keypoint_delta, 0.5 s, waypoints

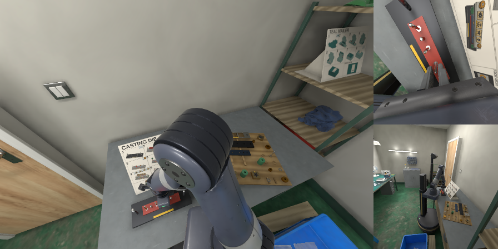R -104 693 176, -1 100 -1, -22 1 98, 15. Base. Head 9 45. Camera 765, 0 71 71, 100 0 0

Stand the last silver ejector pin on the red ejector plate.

R560440520501500496499500504 B500500500
